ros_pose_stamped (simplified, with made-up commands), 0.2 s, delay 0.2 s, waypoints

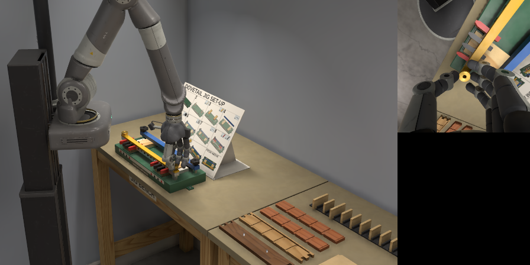R 397 -16 109, 0 0 -100, 50 86 0, 23, tips 0 -22 175, 30 16 177, 0 24 178, -30 17 176. Base. Camera 299 -1865 1053, 9 91 -40, 99 -10 0
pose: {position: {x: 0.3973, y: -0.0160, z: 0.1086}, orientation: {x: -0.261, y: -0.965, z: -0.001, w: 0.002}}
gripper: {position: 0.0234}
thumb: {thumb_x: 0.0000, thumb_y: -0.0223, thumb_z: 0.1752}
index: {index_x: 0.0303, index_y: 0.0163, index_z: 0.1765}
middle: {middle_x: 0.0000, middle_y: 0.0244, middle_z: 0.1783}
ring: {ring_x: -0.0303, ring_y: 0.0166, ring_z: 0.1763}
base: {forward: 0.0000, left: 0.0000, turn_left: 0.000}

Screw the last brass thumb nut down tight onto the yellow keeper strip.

pose: {position: {x: 0.3979, y: -0.0145, z: 0.1086}, orientation: {x: -0.642, y: -0.767, z: -0.001, w: -0.002}}
gripper: {position: 0.0077}
thumb: {thumb_x: 0.0000, thumb_y: -0.0168, thumb_z: 0.1733}
index: {index_x: 0.0303, index_y: 0.0183, index_z: 0.1772}
middle: {middle_x: 0.0000, middle_y: 0.0173, middle_z: 0.1763}
ring: {ring_x: -0.0303, ring_y: 0.0186, ring_z: 0.1767}
base: {forward: 0.0006, left: 0.0000, turn_left: 0.000}
